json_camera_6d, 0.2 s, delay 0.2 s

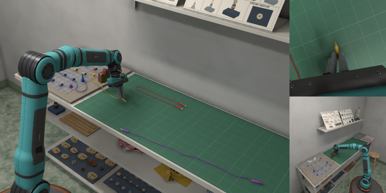R -132 0 1904, 20 94 29, -74 34 -59, 8. Base. Camera 1054, 4 -85 -53
{"arm": {"position": [-0.132, 0.000, 1.904], "rotation": [0.648, 0.099, -0.755, -0.736, 0.337, -0.587], "gripper": 0.008}, "base": [0.000, 0.000, 0.000]}

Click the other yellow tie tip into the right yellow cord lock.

{"arm": {"position": [-0.185, -0.075, 1.950], "rotation": [0.642, 0.501, -0.580, -0.760, 0.324, -0.563], "gripper": 0.000}, "base": [0.000, 0.000, 0.000]}
